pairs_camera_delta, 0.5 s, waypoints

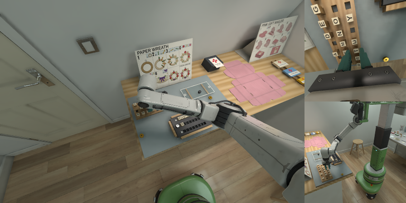R -19 39 634, 1 49 87, 34 82 -46, 28. Base. Head -20 61. Camera 670, 0 -49 -87

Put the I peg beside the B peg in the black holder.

position x=-48 y=-2 z=+42 rotation rx=+0.3 ry=-0.3 rz=-0.2 | base forward=+0 left=+0 turn_left=+0.0 | head pan=+0.1 tilt=+0.0
